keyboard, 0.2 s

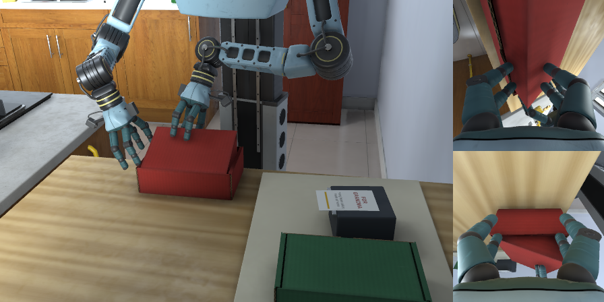R -240 540 1116, 38 92 -8, 21 0 98, 95, tips 18 -56 131, 19 56 131, -19 56 131, -19 -55 131. L -126 510 1147, -34 84 -43, -18 -51 -84, 45, tips 19 30 131, 19 -31 132, -19 -29 131, -19 29 131. Base. Camera 616, -2 44 90, 100 3 0

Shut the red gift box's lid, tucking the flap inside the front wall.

R> r1 w1 L> d1 f5 w3 i7 l1 x5 thumb -1 -1 0
